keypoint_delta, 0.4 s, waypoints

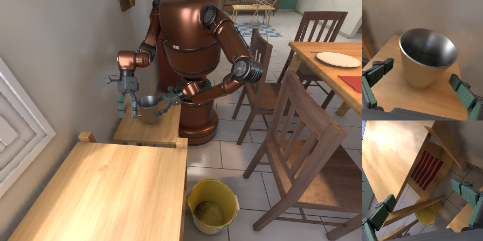R -251 514 589, 0 76 -65, -64 50 58, 138. L -168 679 878, -85 53 1, 1 0 100, 138. Camera 1282, -1 67 74, 100 1 0

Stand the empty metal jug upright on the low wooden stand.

R500500500 L554440499499499500498499500
